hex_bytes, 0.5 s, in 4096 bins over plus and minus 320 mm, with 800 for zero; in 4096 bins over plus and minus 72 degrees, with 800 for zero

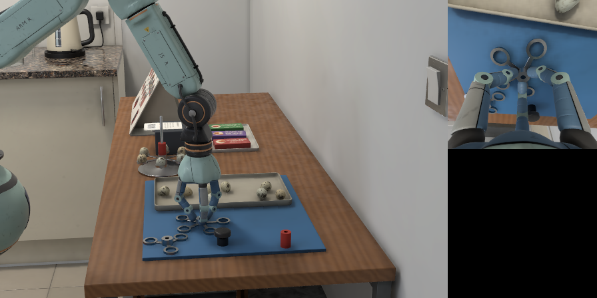R -58 610 1433, 1 100 0, 96 -1 -30, 18, tips 0 -17 145, 16 9 146, -15 8 146. Base. Camera 637, 0 30 95, 100 1 0

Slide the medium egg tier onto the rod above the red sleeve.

8337E26EC8078027BCF96800800800800800800800800800800800800
